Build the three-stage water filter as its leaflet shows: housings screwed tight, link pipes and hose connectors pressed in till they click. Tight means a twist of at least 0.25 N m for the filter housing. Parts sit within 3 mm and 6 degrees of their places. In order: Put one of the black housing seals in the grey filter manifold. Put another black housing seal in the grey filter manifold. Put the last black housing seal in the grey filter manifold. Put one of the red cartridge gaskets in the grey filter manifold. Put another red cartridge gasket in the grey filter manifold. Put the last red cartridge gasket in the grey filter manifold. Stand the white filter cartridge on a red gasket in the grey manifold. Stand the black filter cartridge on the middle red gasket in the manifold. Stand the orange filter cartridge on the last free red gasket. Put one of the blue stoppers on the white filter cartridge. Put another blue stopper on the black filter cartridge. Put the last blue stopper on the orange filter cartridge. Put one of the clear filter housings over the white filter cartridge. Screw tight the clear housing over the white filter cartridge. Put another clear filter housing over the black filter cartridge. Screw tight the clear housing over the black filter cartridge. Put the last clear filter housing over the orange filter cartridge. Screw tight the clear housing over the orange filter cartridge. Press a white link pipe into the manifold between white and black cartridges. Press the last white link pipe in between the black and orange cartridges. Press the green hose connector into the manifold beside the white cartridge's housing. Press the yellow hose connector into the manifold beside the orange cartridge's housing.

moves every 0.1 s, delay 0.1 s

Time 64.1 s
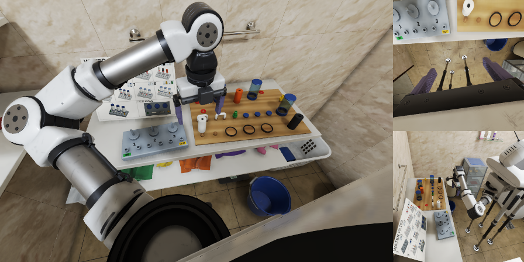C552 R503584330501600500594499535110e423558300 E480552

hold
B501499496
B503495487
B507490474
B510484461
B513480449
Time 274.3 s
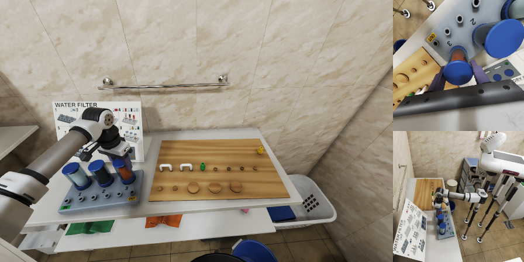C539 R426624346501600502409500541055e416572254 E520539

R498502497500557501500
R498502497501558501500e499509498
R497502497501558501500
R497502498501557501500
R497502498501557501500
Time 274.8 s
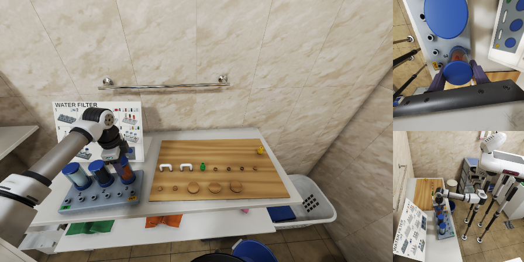C539 R427625346501600501490499599055e416575255 E520539

R497502498502557501500
R497502499502557501500
R497502499502557500500
R497502500501554500500
R497502500501535500500
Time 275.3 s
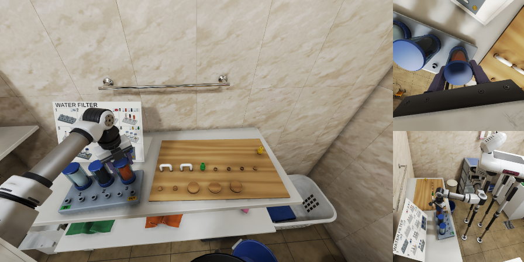C539 R426625345500600501580499560055e416577255 E520539

hold
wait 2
R498502500501500500514
R498502500501500500510
hold
hold
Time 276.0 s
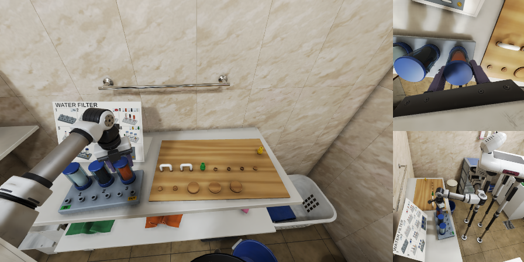C539 R426625345500600501591500543058e416577255 E520539

hold
hold
R500499500500488500500
R500500501500466499500
R500500501500449499500e500500500
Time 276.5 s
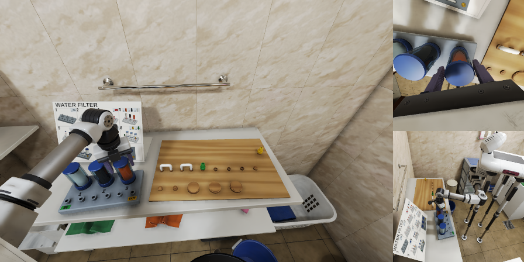C539 R426625345500600501584499554065e416577254 E520539

R500500500500444500500
R501500500500443500500
R500500500500443500500
R500500500500443499500
R500500500500443499500
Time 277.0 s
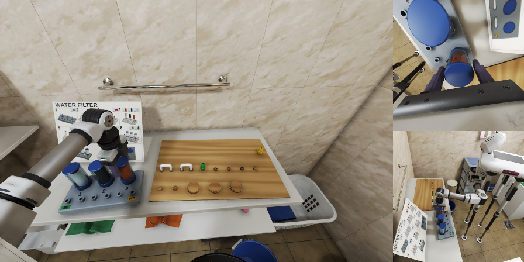C539 R426625345500600502498498600065e416576254 E520539

R500500500500443499500
R500500500500444499500e500499500
R500500500500444500500
R500500500500443500500
R501500500500443499500
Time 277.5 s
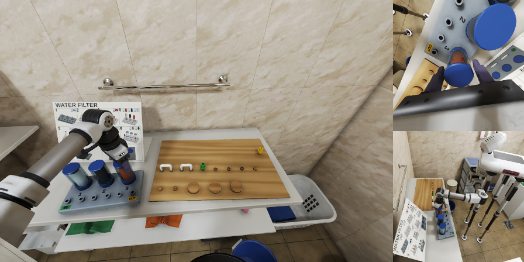C539 R426625345500600502413499550065e416574254 E520539

R501500500500443499500
R500500501499443499500
R500500501499443499500
R500500500500443500500e500498499
R500500500500443500500
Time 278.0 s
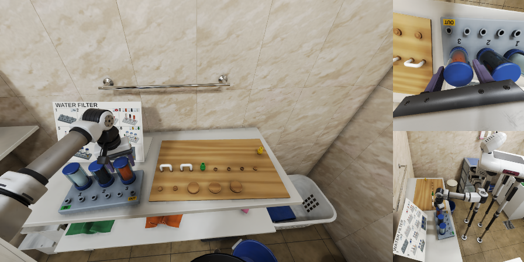C539 R426625346501600501413501450065e416571254 E520539

R500500500500443500500
R500500500499444500500
R501500500500444499500
R501500500500443499500
R500500500500455500500
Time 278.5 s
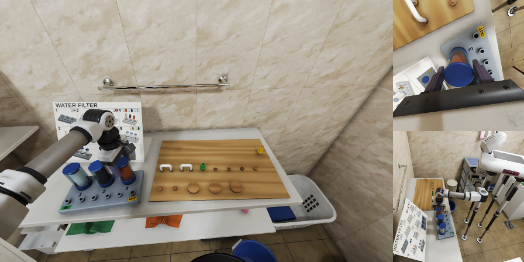C539 R426626346500600502498502400065e417569254 E520539

R500500500500478500500
R500500500500494500500
hold
R500500500500500500482
hold
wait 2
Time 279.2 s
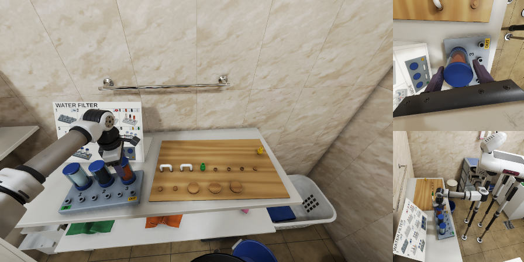C539 R426626346500600502528502404065e417567254 E520539

hold
hold
R500500500500513500500
R500500500500535500500
R500500500500551501500
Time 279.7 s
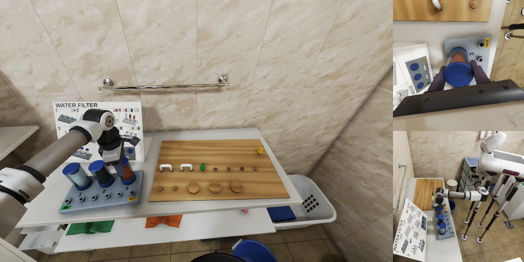C539 R426626346500600502522502402056e417567254 E520539

R500500500500556501500
R500500500501557501500
R500500500501557501500e499510500
R500500500501557501500
R500500500501558500500
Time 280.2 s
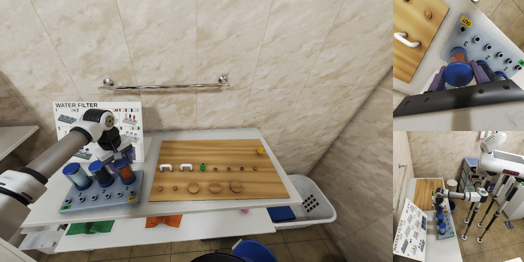C539 R426625346500600501431501428056e417570254 E520539

R500500500501558500500
R500500500501557500500
R500500501501557500500
R500500501501557500500
R500500500501557500500
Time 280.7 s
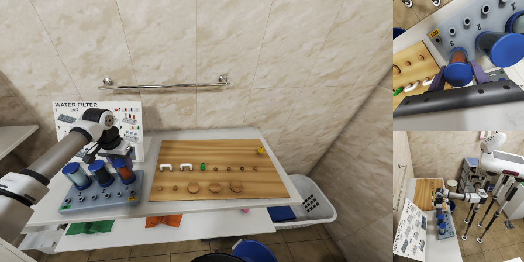C539 R426625346500600501403500523056e416573255 E520539

R500500500501557500500
R500500500501558500500
R501500501501558500500
R501500501501557500500
R501500500502557500500
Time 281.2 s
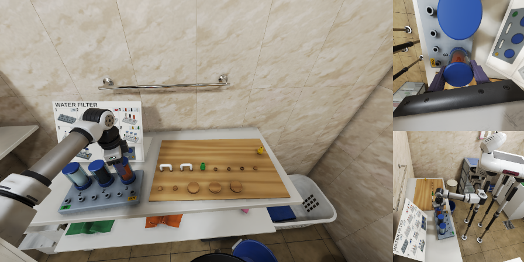C539 R426625346500600501472500596056e416575255 E520539

R500500500502557500500
R501500500501557500500
R501500500501557500500
R501500500501558500500
R501500500501545500500
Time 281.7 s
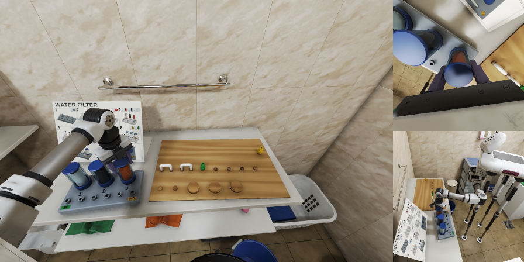C539 R426625346500600500568500573056e416576255 E520539

R501500500501523500500
hold
hold
hold
R500500500501500499514
R500500500501500499509
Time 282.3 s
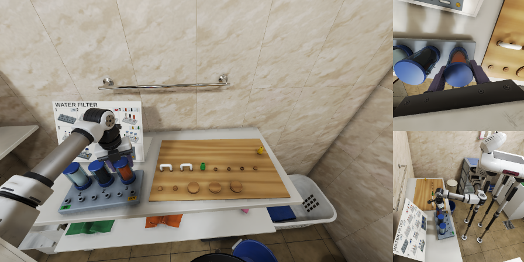C539 R426625346500600501592500540056e416577255 E520539

hold
hold
hold
hold
R500500500500487500500e500502501
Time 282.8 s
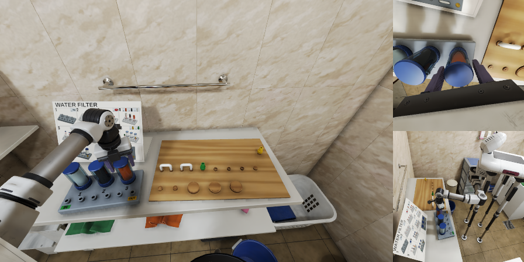C539 R426625346500600501592499540065e416577255 E520539

R500500500500465500500
R501500500500449500500
R500500500500444500500
R500500500500443499500
R500500500500442499500
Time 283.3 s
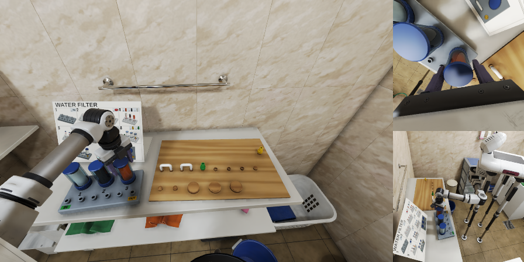C539 R426625346500600502541499591065e416577255 E520539

R500500500500442499500e500499500
R500500500500443500500
R500500500500443500500
R500500500500443499500
R500500500500443499500
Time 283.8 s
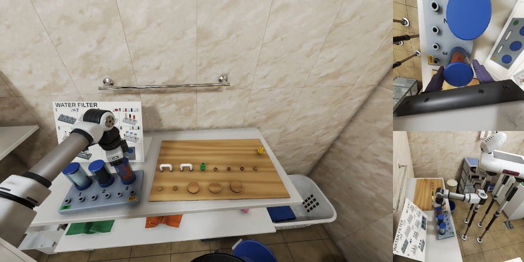C539 R426626346500600502442498581065e416575254 E520539

R500500500500443499500
R500500500500443500500e500499499
R500500500499443500500
R500500500499443499500
R500500500500443499500
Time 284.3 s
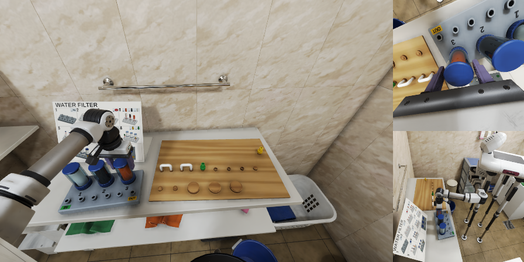C539 R426626346500600501400500491065e416573254 E520539

R500500499500443500500
R500500500500443500500
R500500500500443500500
R500500500500442499500
R500500500500442499500
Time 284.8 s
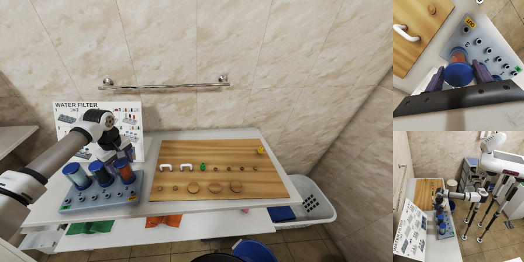C539 R426626346500600502457502410065e417570254 E520539

R500500500499443500500
R500500500499456500500e501496502
R500500500500478500500
hold
R500499500500499500500
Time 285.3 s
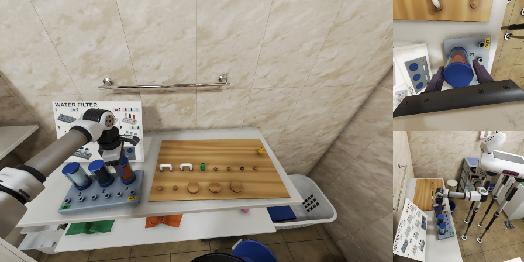C539 R426625346500600502528501404065e417567254 E520539

R500500500500500500483
hold
hold
hold
hold
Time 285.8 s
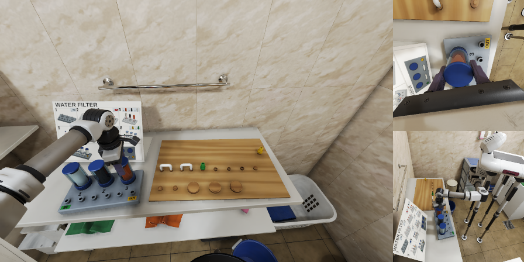C539 R426625346500600502528501404055e417567254 E520539

hold
R501500500500512500500
R501500500500535500490
R500500500500551500500
R500500500500557500500
R500500500501557500500
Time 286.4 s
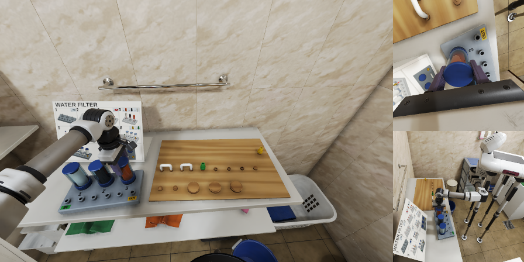C539 R426625346500600501486501401055e417568254 E520539

R500500500501557501500
R500500500501557501500
R500500500501557500500
R500500500501557500500
R500500500501558500500
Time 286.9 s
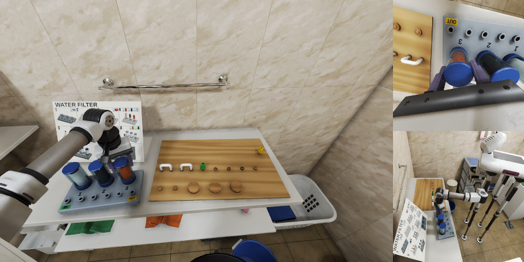C539 R426625346500600501408501462055e417571254 E520539

R500500500501558500500
R500500500501557500500e499509499
R500500500501557500500
R500500500501557500500
R500500500501557500500
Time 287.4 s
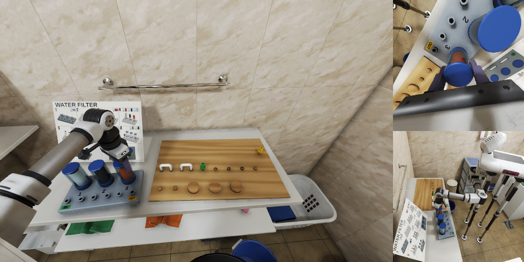C539 R426626346500600501421500561055e416574255 E520539

R500500500501557500500
R500500500502557500500
R500500500502558500500
R500500500501558500500
R500500500501557500500
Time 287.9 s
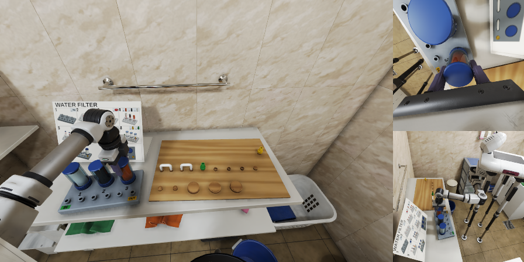C539 R426626345500600501513499599055e416576255 E520539

R500500500501557500500
R500500500501557500500
R500500500501545500500
R500500500501523500500
hold
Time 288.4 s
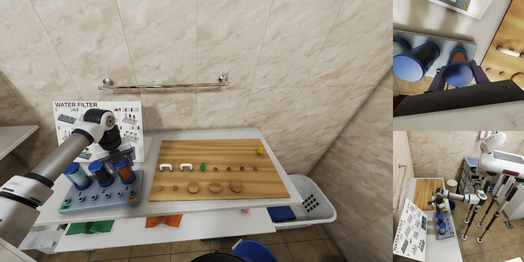C539 R426626345500600500589500545055e416577255 E520539

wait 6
R500500500501500499514
R500500500501500499510
hold
hold
hold
hold
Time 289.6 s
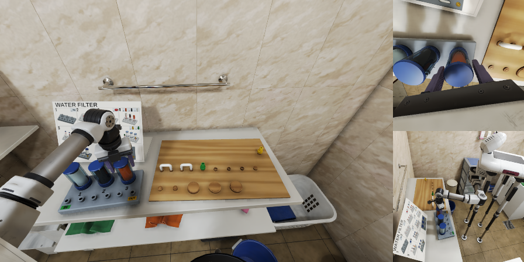C539 R426626346500600501592500540065e416577255 E520539

R500500500501488500500
R500500500500466500500e500501500
R500500500500449500500
R500500500500444499500
R500500499500444499500
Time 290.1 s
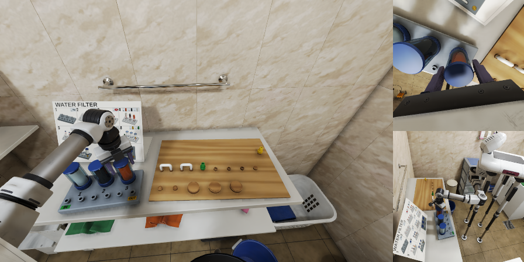C539 R426626346500600502567499574065e416577255 E520539

R500500499500443499500
R500500500500443500500
R500500500499443500500e500499501
R500500500500444499500
R500500501500444499500
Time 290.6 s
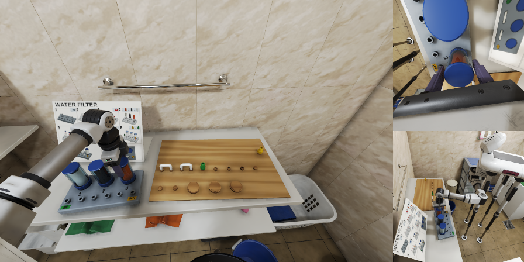C539 R426626345500600501471499596065e416576254 E520539

R500500500500443499500
R501499500500443500500
R500500499500444500500
R500500500500444499500
R499500500500443499500
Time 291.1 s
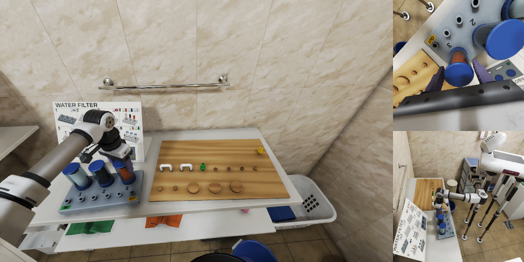C539 R426626345500600502403499525065e416574254 E520539

R500500500500443500500
R500500500500443500500
R500500500500444499500e500499500
R500500500500444499500
R500500500499443499500
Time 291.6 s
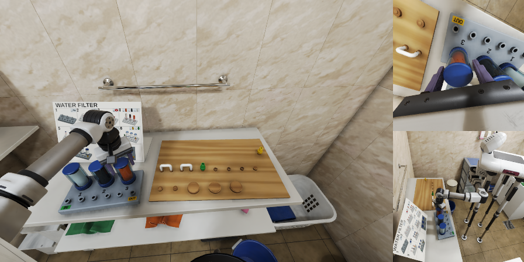C539 R426626345500600502429501429065e416572254 E520539

R500500500499443500500
R500500500500444500500
R501500500500456500500
R500500500500477500500
hold
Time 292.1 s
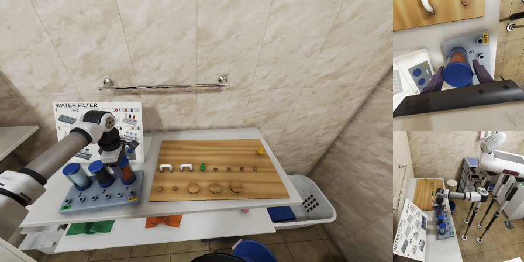C539 R426626345500600502518502402065e417568254 E520539

hold
R500500500500501499483
hold
R500500500500500500500
hold
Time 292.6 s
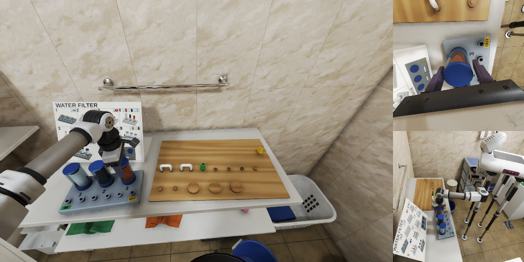C539 R426626345501600502523502403065e417568254 E520539

hold
R500500499
hold
hold
R500500499500512500490
R500500499500534500500
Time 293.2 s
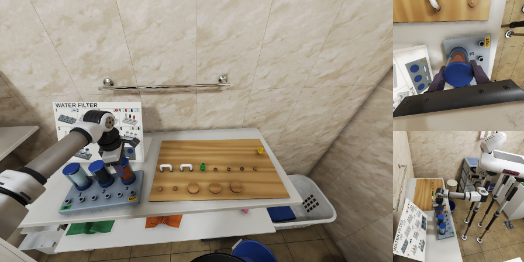C539 R426626346500600502522502403056e417568254 E520539

R500500499500551501500
R500500499500557501500
R500500499500557501500
R500500499501557501500e499510499
R500500499501558501500
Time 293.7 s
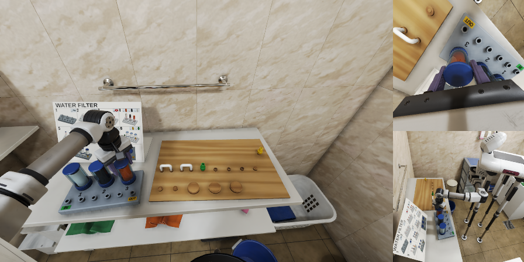C539 R426626346500600501436501423056e417570254 E520539

R500501499501558501500
R500501499501557501500
R500501499500557501500
R500501499500558501500
R500501499500558501500
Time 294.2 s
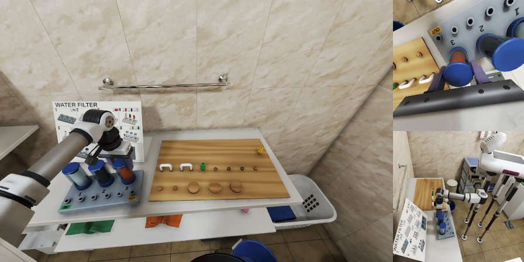C539 R426626346500600502401500515056e416573254 E520539

R499501499501557501500
R499501499501557501500
R499501499501557501500
R499501499501557501500
R499501499501557501500
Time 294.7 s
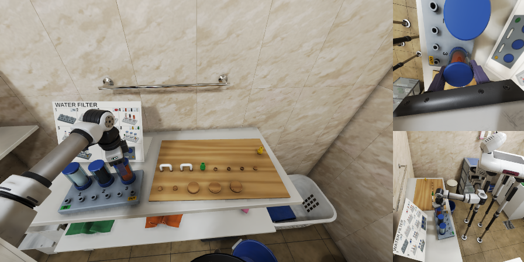C539 R426626345501600501462500593055e416575255 E520539

R499501499502557501500
R499501499502557501500
R499501500502557501500e499509497
R499501500502558500500
R499502500501558500500
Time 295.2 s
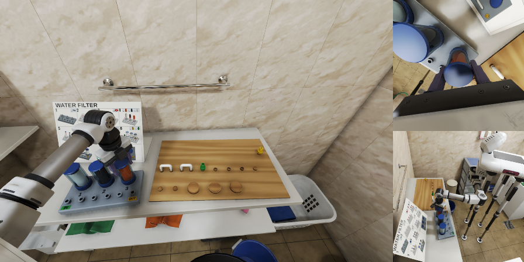C539 R426627345500600501560499580055e416578255 E520539

R500502500501545500500
R500501500501523500500
hold
hold
R499501500501503499517
hold
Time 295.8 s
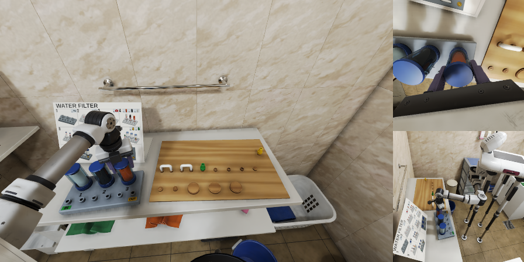C539 R426627345500600501591500542055e416579255 E520539

hold
R500501500
R501499500
R501491500
R500483500
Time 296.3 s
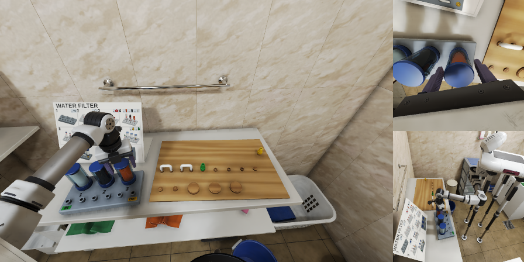C539 R426628345501600502592499540072e416580254 E520539

R500476500
R500474500500499500500
R503475501500497501500
R508478503500493501460
R517484507499485500460e503485510
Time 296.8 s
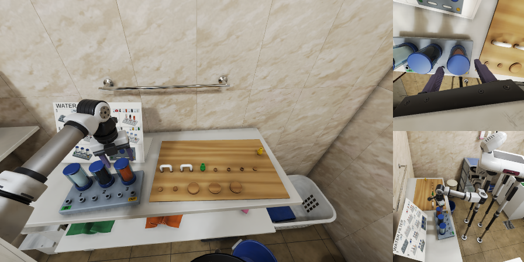C539 R427616346500600502591499541072e416574255 E520539

R525490511499477500460e505477512
R531497513499471500500e506477514
R535503514500468500467e506485518
R537510515500467500500
R537517515500467500500
